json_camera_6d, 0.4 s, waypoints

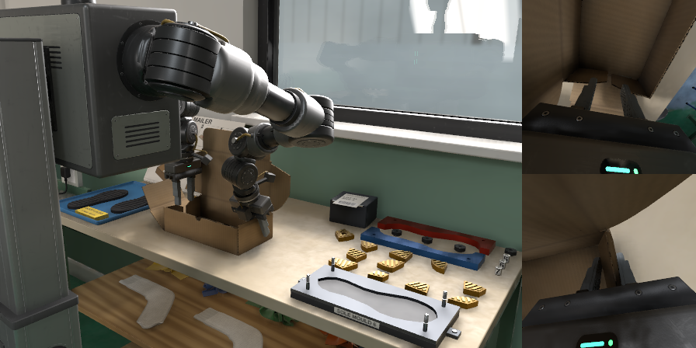R -2 158 1368, 25 78 57, 80 16 -58, 28. L -234 76 1481, -1 96 27, -61 21 -77, 43. Base. Camera 1346, 1 -97 -26
{"right": {"position": [-0.002, 0.158, 1.368], "rotation": [0.545, -0.604, 0.582, 0.799, 0.163, -0.579], "gripper": 0.028}, "left": {"position": [-0.234, 0.076, 1.481], "rotation": [0.794, 0.169, -0.584, -0.608, 0.211, -0.765], "gripper": 0.043}, "base": [0.000, 0.000, 0.000]}

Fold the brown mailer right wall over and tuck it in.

{"right": {"position": [0.004, 0.158, 1.366], "rotation": [0.544, -0.617, 0.568, 0.796, 0.168, -0.581], "gripper": 0.014}, "left": {"position": [-0.236, 0.086, 1.485], "rotation": [0.794, 0.166, -0.584, -0.607, 0.202, -0.769], "gripper": 0.045}, "base": [0.000, 0.000, 0.001]}
